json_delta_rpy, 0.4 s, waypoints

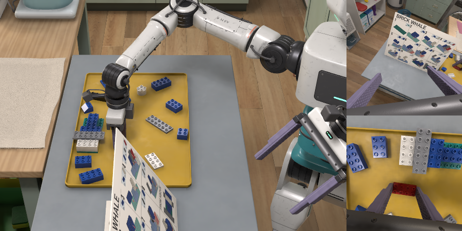R 337 -604 17, 0 0 -100, -91 -42 0, 63. L 541 -53 323, 38 -53 -76, -51 -81 30, 128. Base. Camera 1401 172 1185, -68 -38 -62, -49 87 1

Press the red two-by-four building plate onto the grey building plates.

{"right": {"position": {"x": 2.9, "y": -5.5, "z": 32.3}, "rotation": {"roll": 0.0, "pitch": 0.0, "yaw": 6.1}, "grip": 0.41}}
